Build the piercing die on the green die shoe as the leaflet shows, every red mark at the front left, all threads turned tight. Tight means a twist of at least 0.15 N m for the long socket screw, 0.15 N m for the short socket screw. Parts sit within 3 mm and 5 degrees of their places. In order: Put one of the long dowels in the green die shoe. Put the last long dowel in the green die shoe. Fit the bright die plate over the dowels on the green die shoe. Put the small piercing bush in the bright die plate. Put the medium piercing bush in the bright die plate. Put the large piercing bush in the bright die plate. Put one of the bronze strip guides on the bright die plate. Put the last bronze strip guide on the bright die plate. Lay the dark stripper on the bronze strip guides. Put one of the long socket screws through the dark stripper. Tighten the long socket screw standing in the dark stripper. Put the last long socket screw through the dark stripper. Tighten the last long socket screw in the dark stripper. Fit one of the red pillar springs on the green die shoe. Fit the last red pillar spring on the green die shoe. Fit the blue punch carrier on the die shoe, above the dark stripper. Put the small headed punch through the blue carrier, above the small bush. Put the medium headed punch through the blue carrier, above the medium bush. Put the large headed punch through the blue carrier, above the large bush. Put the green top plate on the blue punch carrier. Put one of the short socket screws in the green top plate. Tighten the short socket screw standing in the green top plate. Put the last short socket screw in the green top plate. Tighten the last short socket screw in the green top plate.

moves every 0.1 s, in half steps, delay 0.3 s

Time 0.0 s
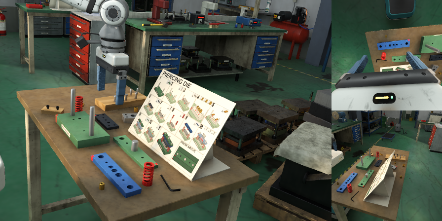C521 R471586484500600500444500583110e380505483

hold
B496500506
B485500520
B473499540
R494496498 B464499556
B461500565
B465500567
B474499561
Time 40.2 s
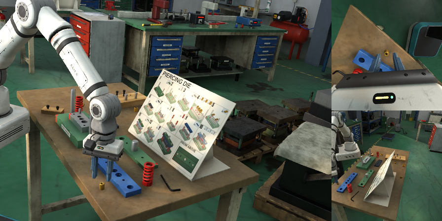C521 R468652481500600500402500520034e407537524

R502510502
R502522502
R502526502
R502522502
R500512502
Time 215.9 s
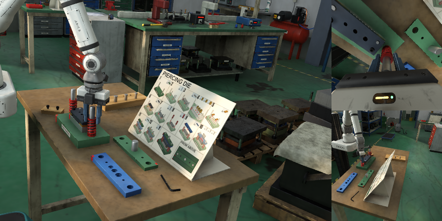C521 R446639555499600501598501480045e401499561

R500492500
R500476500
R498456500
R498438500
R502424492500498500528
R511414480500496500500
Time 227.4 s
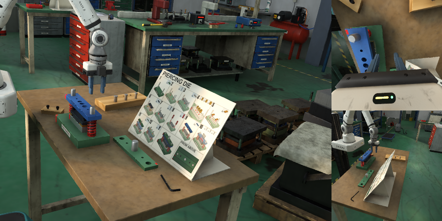C521 R444625602499600500582501557034e390493585

R549512597500496500500
R549512597500496500500
R549514597
R549514597502496498500
R549512597502496498500
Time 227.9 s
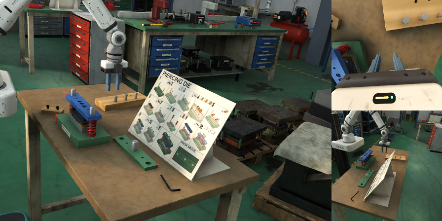C521 R458629628498600500580502560034e400504599

R547512597
R547512597500498500500
R547512595500496500500
R544516585
R536524569502498498500
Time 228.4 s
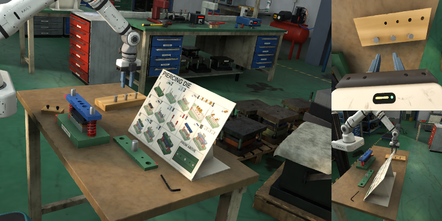C521 R472633657498600499578502563034e408520613

R523530547
R509532520
R502526504
R500512498
hold
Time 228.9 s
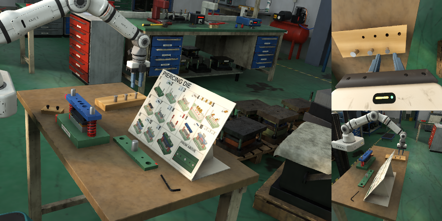C521 R479640670499600500577501564034e413537622

hold
hold
hold
R500510500
R500522500
R500528500
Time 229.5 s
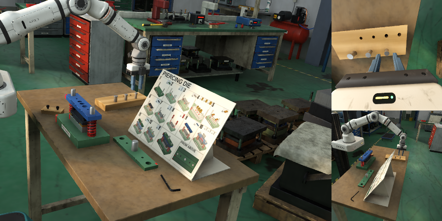C521 R479641670499600500577501564034e413537622

R500522500
R500512500
hold
hold
R500498500500500500466
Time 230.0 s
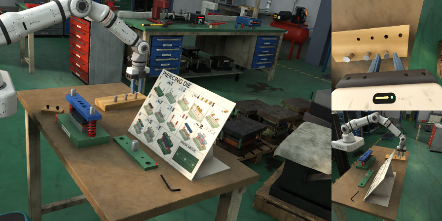C521 R479647670499600500577501564034e414541623

hold
R498500500
hold
hold
hold
hold
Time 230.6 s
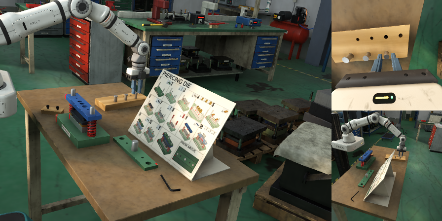C521 R479647670499600500577501564015e414541623

hold
R500484498
R500468498
R500456500
R498454498
R492446488
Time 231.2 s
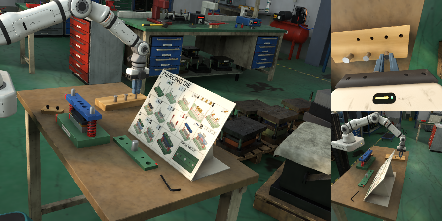C521 R479645670499600500577501564014e414539623

R485442474
R470450445500502500500
R454466421
R447474408500502502500
R445476406500502502500
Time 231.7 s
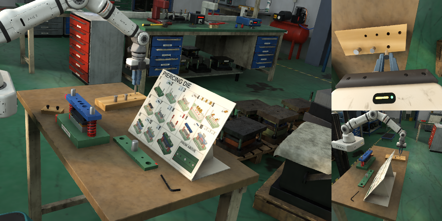C521 R476630664500600500577500563014e409526617

R447476406498504500500
R447476408498504500500
R447476408
R447476406500504502500
R447476406
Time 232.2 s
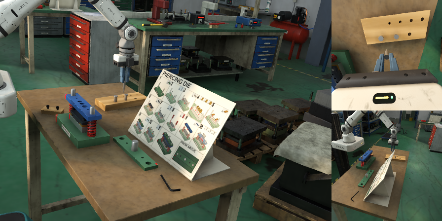C521 R461624639500600500579500561014e399505603

R447476406498504500500
R447476408498504500500
R449476409500504500500
R447476406500504502500
R447476406
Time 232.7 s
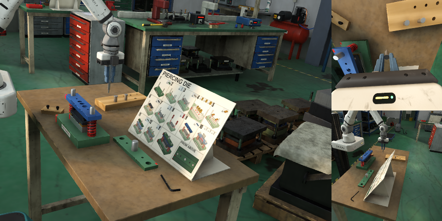C521 R448618617500600501581500559014e386492588

R447476408498502500500
R450480413498504500500
R458490425
R468504441
R483520468
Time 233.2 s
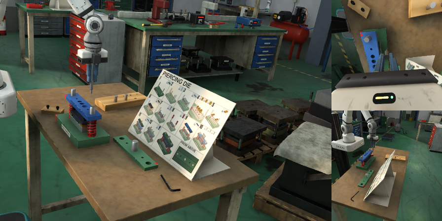C521 R432611590500600501583500556014e371483575

R494528488
R500520498
hold
hold
R502510500
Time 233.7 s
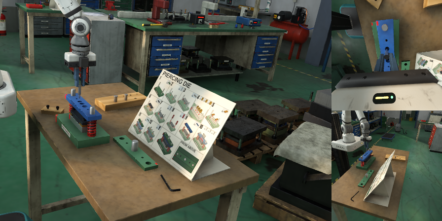C521 R427615581499600500583501556014e371483573

R504524502
R502530500
R500526500
R500520500
R500514500
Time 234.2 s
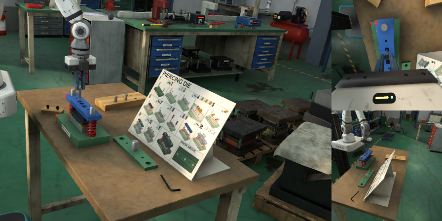C521 R428620582499600500583501556014e375485574

R500510500502500500500
R500512500
R500518500
R500524500
R500526500
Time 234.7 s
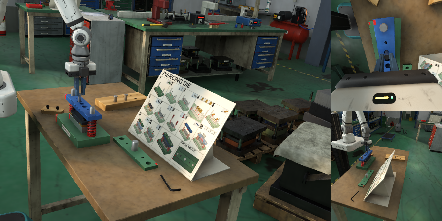C521 R428623582499600501583500556014e379486574

R500524500
R500514500
hold
R500500500
hold
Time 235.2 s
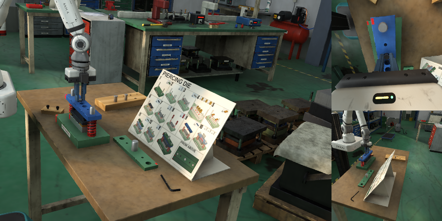C521 R428630582499600501583500556014e385489575

R500500500500500500513
hold
hold
hold
R500496500
R500482500
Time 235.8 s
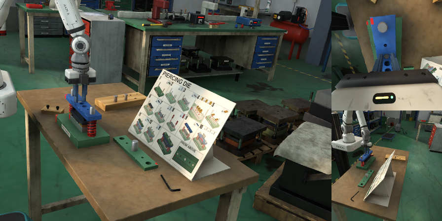C521 R428630582499600501583500556027e385489575

R500468502500500500509
R509464520
R521470543
R534488567500498500500
R540506583500496500500
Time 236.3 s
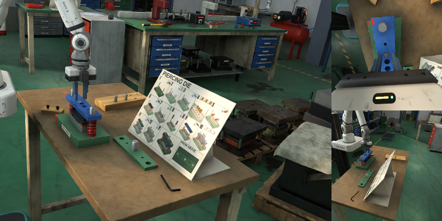C521 R428625582499600501583500556028e380487575

R543514589
R545516591500496500500
R545516591500496500500
R545516591500496500500
R545516591500496500500
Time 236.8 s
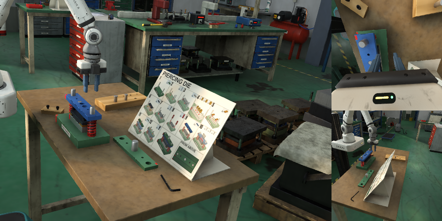C521 R439625605499600501582500558036e387492585

R545516591502496500500
R545514591502496500500
R545514591
R545514591500496498500
R545516591
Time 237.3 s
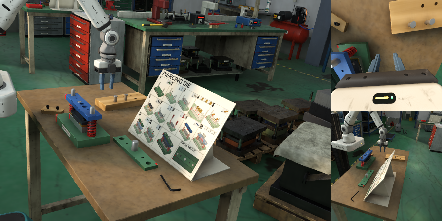C521 R450629627498600500580501560036e397502599

R543516589502496500500
R542516585
R534522569500498498500
R525530549500498498500
R513532526
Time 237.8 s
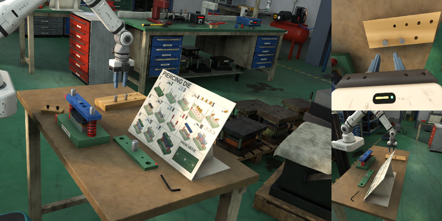C521 R463633651498600500578501563036e404516613

R506528508
R500516500
hold
hold
hold
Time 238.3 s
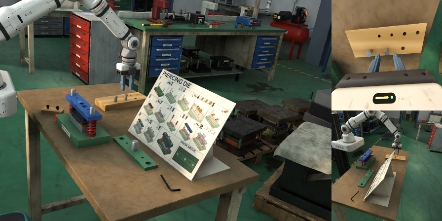C521 R467641660499600500577501564036e408525618

hold
R500512500
R500524500
R500528500
R500522500
R500512500
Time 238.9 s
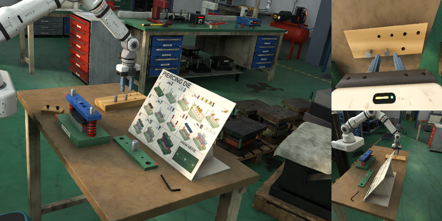C521 R467643660499600500577501564036e409526618

hold
hold
R498500500500500500464
hold
hold
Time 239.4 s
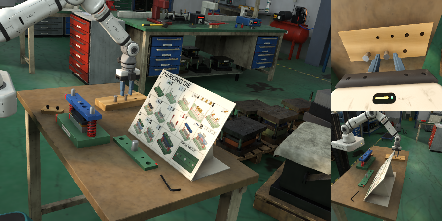C521 R467647661499600500577501564036e410528619

R500498498
hold
hold
hold
hold
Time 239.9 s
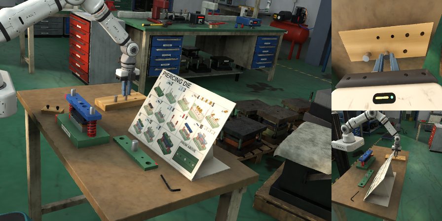C521 R467647660499600500577501564016e410528619

R500484500
R500468500
R500458500
R498456496
R491456478
R483456454
R476460427500502500500
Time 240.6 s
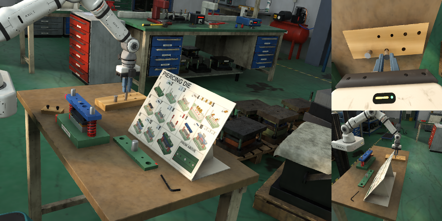C521 R467640660499600500577500564016e407523617

R469466411500504500500
R465468403
R463468403500502502500
R463468403498504502500
R463470403498504500500
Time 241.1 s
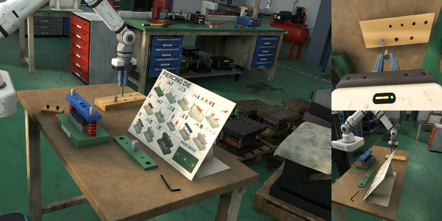C521 R461630644500600501578500562016e401508605

R461470403498504500500
R459470403500504502500
R457470403500504502500
R457470403498504500500
R455470405498504500500
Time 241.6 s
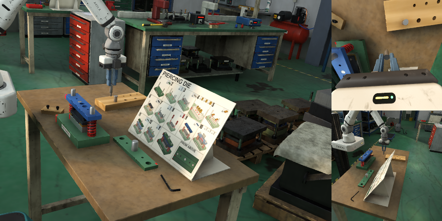C521 R451621617500600501580500560016e390495590

R455472405
R455472407498504502500
R457474411
R462486423500502500500
R472502439
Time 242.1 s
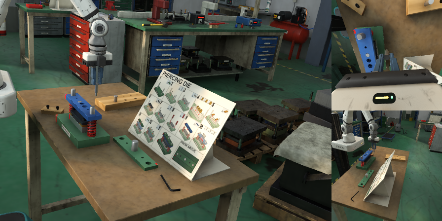C521 R437613589499600501582500557016e376485576

R485518466
R496526488
R500518498
R500506500
hold
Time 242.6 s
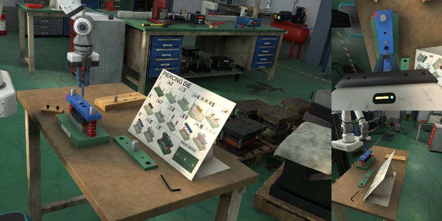C521 R431614576499600501583500556016e373484571

hold
R502512502
R502524502
R500528500
R500526500
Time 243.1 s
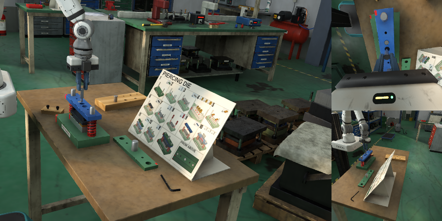C521 R431616576499600501583500556016e374484571

R500520500
R500514500
R500510500
R500512500
R500518500
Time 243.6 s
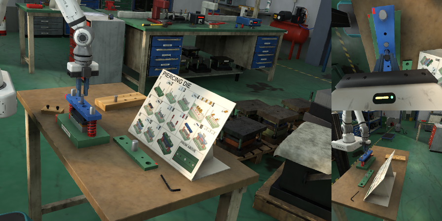C521 R431622576499600501583500556016e380486572

R500524500
R500526500
R498524500
R500514500
hold
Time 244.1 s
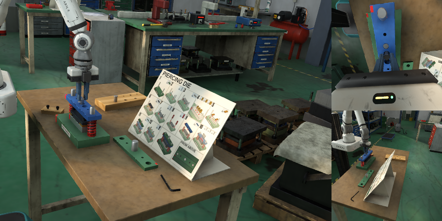C521 R431627576499600501583500556016e385489572

R500500500
hold
R500500500500500500513
hold
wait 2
R498496500
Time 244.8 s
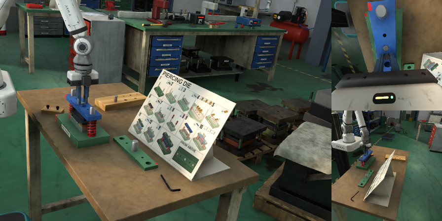C521 R431630576499600501583500556016e386490572

R498482500
R500468504500500500509
R507464522
R515470546
R524490573500498500500
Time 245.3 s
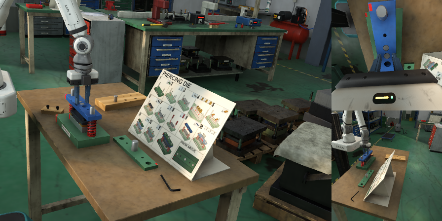C521 R431627577499600501583500556034e383488572

R530508589500496500500
R533518597500496500500
R533518599500496500500
R531518599502496500500
R531518599502496500500
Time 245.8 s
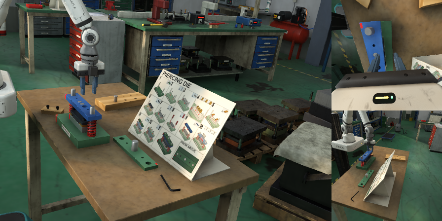C521 R437624593499600500582500557038e386490581

R531518599500496500500
R533518599500496500500
R531518599502496500500
R531518599502496500500
R531516597502496500500
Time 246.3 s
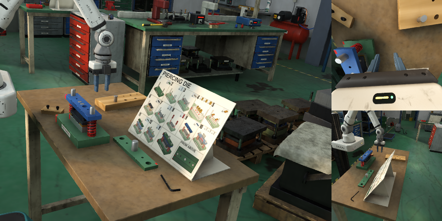C521 R446630623499600499579501561038e394499596

R529518591500496498500
R524524575
R518530555502498500500
R511532530
R504530510
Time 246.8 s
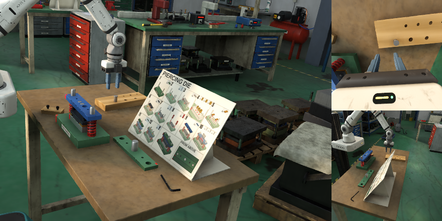C521 R454634645499600499577501563038e400510610

R500518500
hold
hold
hold
R498512500
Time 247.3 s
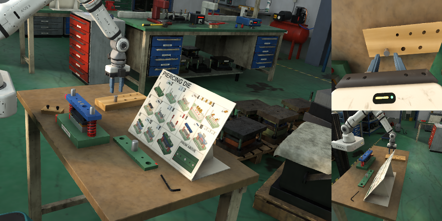C521 R456641651499600500577501564038e403515613

R498524500
R500526500
R502522500
hold
R500504500
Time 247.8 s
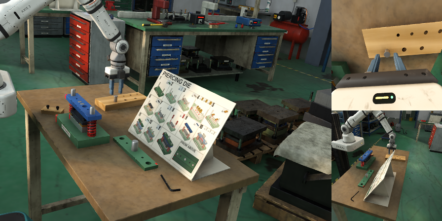C521 R456645651499600500577501564038e404518614

hold
R498500500500500500462
hold
hold
hold
hold
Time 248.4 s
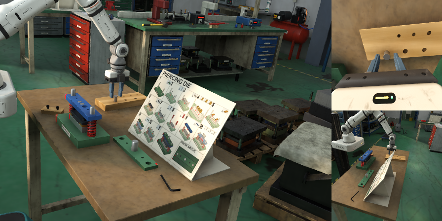C521 R456647651499600500577501564035e405519615

hold
hold
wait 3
R500484500
R500470500
R500460498
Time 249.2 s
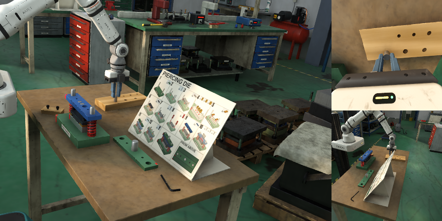C521 R456647651499600500577501564019e405519615

R498458496
R496458484
R491458464
R484460438500502500500
R478466419
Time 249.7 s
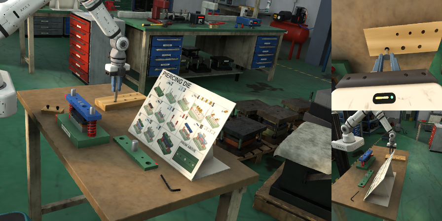C521 R455637650499600500577501564019e401513612

R477470409500504500500
R477470405
R475468405498504500500
R475468405498504500500
R477470405500504502500
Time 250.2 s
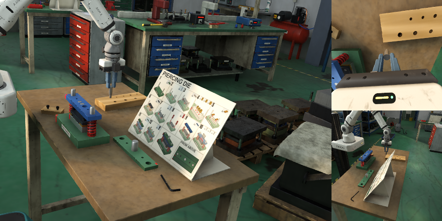C521 R450628629499600501579500562019e395500598

R477470405500504502500
R477470405498504500500
R475468405498504500500
R475468405498504500500
R477468405500504502500
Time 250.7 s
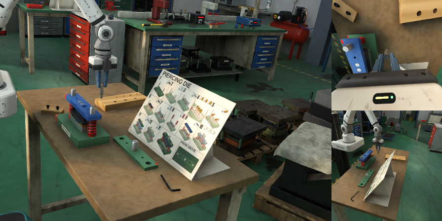C521 R443620603499600501581500559019e386491584

R477470407500504502500
R478474411
R482486425498502500500
R488502444
R493518470
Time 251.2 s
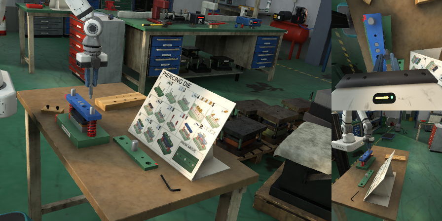C521 R437612578499600502583500556019e375484572

R498524490
R500518498
R500506500
hold
hold
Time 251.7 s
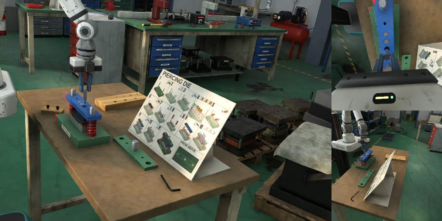C521 R435616570499600501583501556019e376485569

R502512500
R502524500
R500528500
R500526500500500502500
R500520500
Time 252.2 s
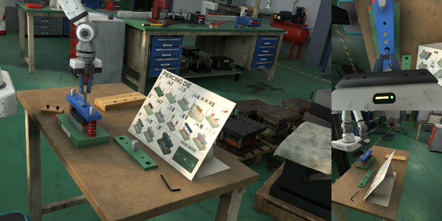C521 R435618570499600501583501556019e378486569

R502514500
R500510500
R498512500
R500518500
R500524500
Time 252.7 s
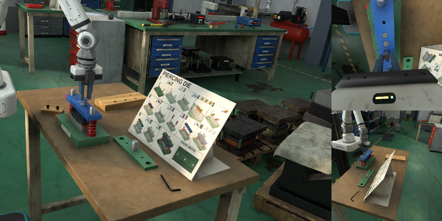C521 R435623570498600501583501556019e383488569

R500526500
R500524500
R500514500
hold
hold
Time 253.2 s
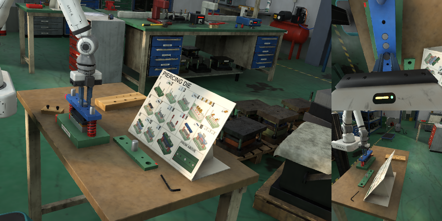C521 R435629570498600501583501556019e388491569

R500498500500500500512
hold
hold
R500500500
R500498500
